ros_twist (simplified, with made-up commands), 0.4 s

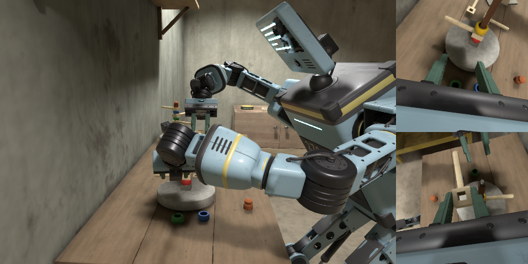R 529 -55 1007, 18 74 -65, 97 -23 1, 32. L 628 93 916, -5 -77 -64, -100 6 1, 53. Base. Camera 705 884 1225, -17 -96 -23, -98 18 0

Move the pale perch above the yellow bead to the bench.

right_twist: {linear: {x: -0.140, y: -0.055, z: -0.236}, angular: {x: -0.01, y: 0.00, z: 0.35}}
right_gripper: {position: 0.023}
left_twist: {linear: {x: -0.079, y: -0.128, z: 0.000}, angular: {x: 0.00, y: 0.00, z: 0.00}}
left_gripper: {position: 0.053}
cmd_vel: {linear: {x: 0.000, y: 0.000}, angular: {z: 0.000}}
